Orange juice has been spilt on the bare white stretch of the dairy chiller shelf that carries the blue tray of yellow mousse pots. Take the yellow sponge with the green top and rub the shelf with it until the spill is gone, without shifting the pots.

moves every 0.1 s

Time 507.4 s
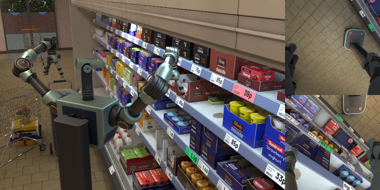C518 R540634654500600500411500545126t500425646i512574647m488574647e515602584 L343634767500600500589500455126t500575645i512426647m488426647e314605699

R500499499t500501500i500499500m500499500 L500499499
R504502502499496498500t500509500i500491500m500491500
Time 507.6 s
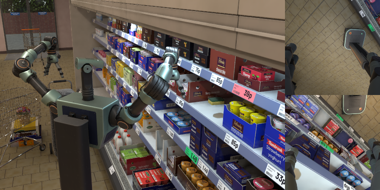C518 R540634654500600500411500545126t500426646i512573647m488573647e515602584 L343634767500600500589500455126t500575645i512426647m488426647e315605699

R511506508497491495500t500512500i500488500m500488500
R518511514495484491500t500511500i500489500m500489500
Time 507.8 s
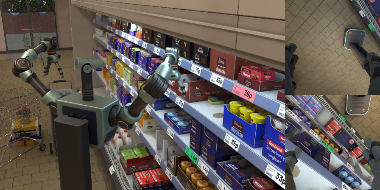C518 R542635655503600498408503540116t500432646i512566647m488566647e515601585 L343634767500600500589500455126t500575645i512426647m488426647e315605699

R524514520494479488500t500508499i500490499m500490499
R527516523494476486500t500507500i500491500m500491500
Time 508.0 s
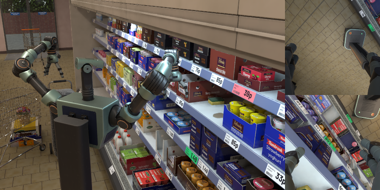C518 R548638661514599494404515522102t500439646i512558647m488558647e514597590 L343634767500600500589500455126t500575645i512426647m488426647e315605699

R528516523494475485500t500506500i500496500m500496500
R528515522494474484500i500500499m500500499
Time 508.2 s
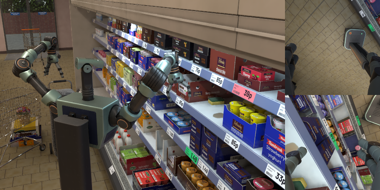C518 R555642666526596493403526503096t500443646i512555647m488555647e514595594 L343634767500600500589500455126t500575645i512426647m488426647e315605699

R528515521493474485500t500498500i500497500m500497500
R528515522493474485500t500499500i500497500m500497500
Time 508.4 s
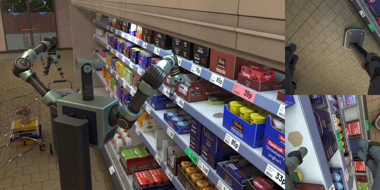C518 R561645671537593494408535483096t500442646i512555646m488555646e514593598 L343634767500600500589500455126t500575645i512426647m488426647e315605699

R528515523492475485500t500503499
R528514524492475485500t500504500i500497500m500497500
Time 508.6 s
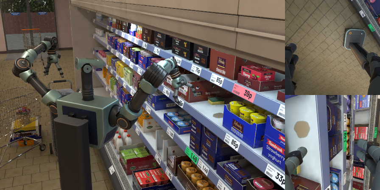C518 R567648676547588496417543466092t500444646i512553647m488553647e515592601 L343634767500600500589500455126t500575645i512426647m488426647e315605699

R528515525491475486500t500507500i500495500m500495500
R527516525490475486500t500501500i500499500m500499500
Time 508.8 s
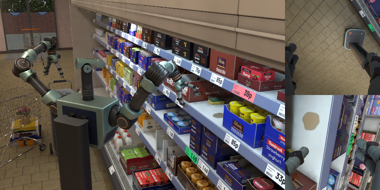C518 R573651681556583499429547449087t500447646i512551647m488551647e517592605 L343634767500600500589500455126t500575645i512426647m488426647e315605699

R528516526489475486500i500501500m500501500
R528515527489475486500
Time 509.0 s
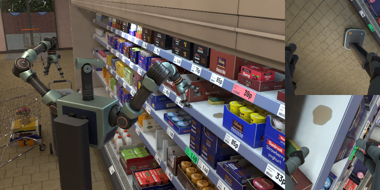C518 R579655687564577503445549432088t500446646i512551647m488551647e519592610 L343634767500600500589500455126t500575645i512426647m488426647e315605699

R527514527489476486500i500502500m500502500
R526513527489476486500
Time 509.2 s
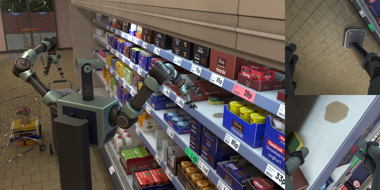C518 R584657692569572507457548423089t500446646i512552647m488552647e522593614 L343634767500600500589500455126t500575645i512426647m488426647e315605699

R526512528489476486500
R525509529489476486500
